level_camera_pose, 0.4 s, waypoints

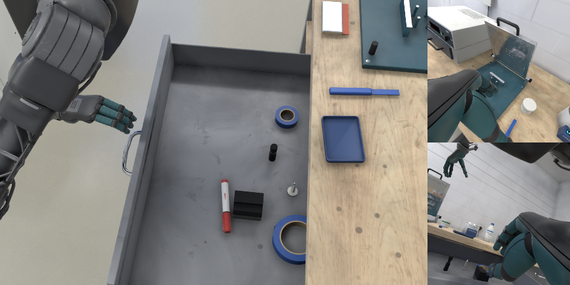R -212 965 651, 81 57 -13, 50 -79 -34, 24, tips 15 27 124, 21 67 126, 4 66 125, -12 67 122. L 267 655 790, 36 76 -54, -65 -21 -73, 96, tips 15 12 123, 21 -106 124, 4 -106 125, -13 -107 122. Camera 1881, -1 85 52, 100 1 0
R447741413581557487550421466024t500500500i500500500m500500500r500500500 L567664448536576446435479427096t500500500i500500500m500500500r500500500

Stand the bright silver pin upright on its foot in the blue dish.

R472741410580556479528433431024i501501499m500501500r500499500
